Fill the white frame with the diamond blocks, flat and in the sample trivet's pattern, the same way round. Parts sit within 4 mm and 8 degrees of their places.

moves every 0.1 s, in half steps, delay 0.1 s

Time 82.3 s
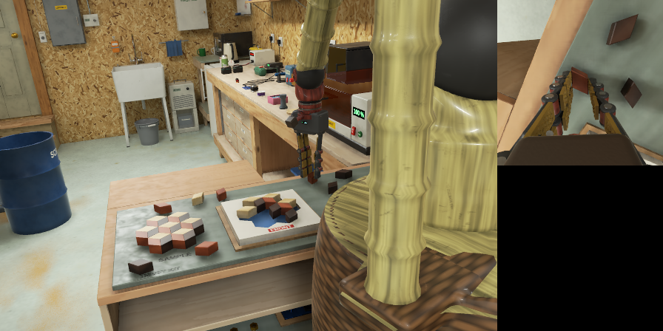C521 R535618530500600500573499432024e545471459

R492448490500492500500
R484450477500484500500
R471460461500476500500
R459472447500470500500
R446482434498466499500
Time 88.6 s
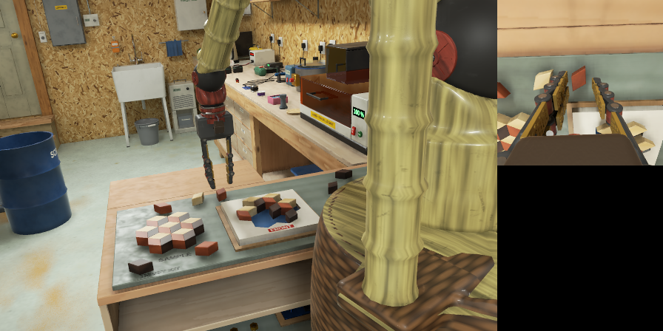C521 R470613513500600500596500528037e510469447

R499526497
R501520498502500501479
R501512498502500501500
R504504498
R503498499
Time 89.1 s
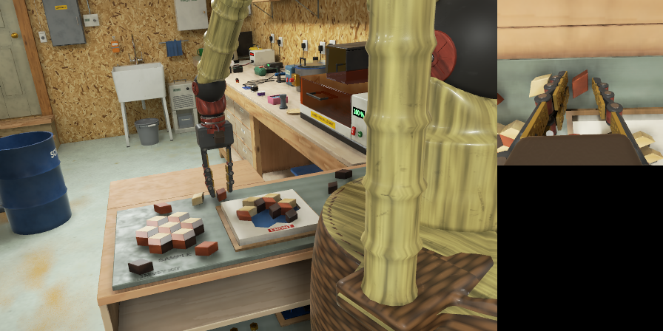C521 R469619513500600500596500529036e509474449

hold
hold
hold
hold
hold
R501480498
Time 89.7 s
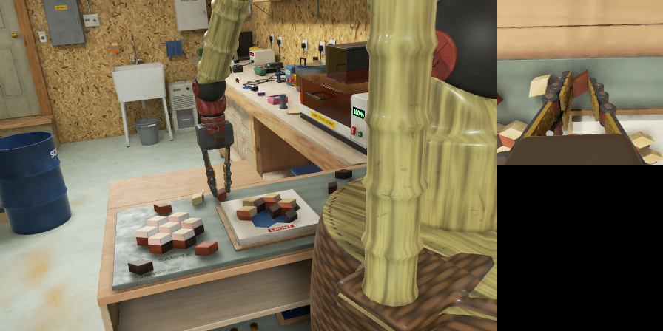C521 R470619513500600500596500529024e509474449

R502462497500498500500
R510450490500490500500
R516450480500482500500
R524458468500472500500
R535470456498464499500
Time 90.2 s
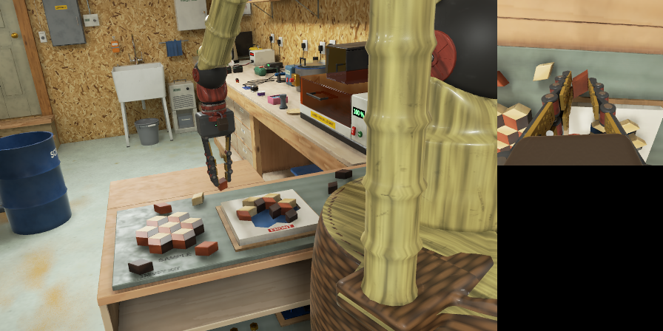C521 R471609510500600501592500538024e511466445

R543484445498462499500
R547492440498462499500
R551496433498462499500
R552496432498464499500
R552498432498464499500
